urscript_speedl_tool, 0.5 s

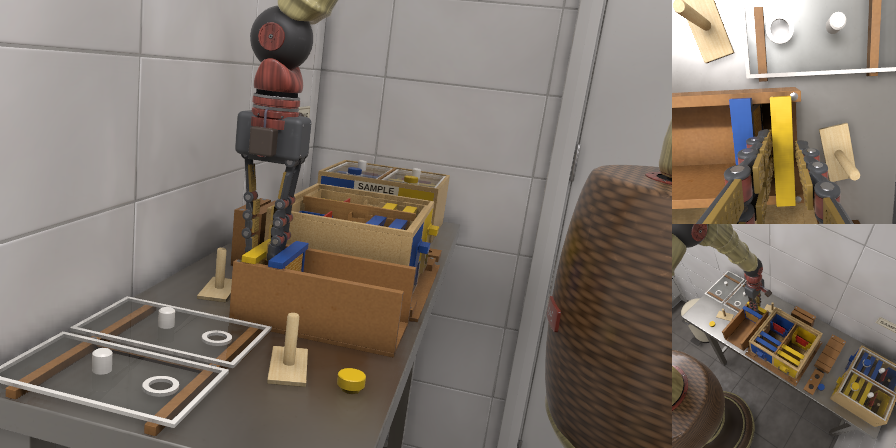R -75 251 882, 0 100 0, -96 0 26, 23. Base. Camera 349, 3 24 97, 99 -11 0

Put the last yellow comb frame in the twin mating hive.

speedl(in_tool([0.000, 0.000, -0.001, 0.00, 0.00, 0.00]), a=5)
rq_move(231)
set_base([0.000, 0.000, 0.000])
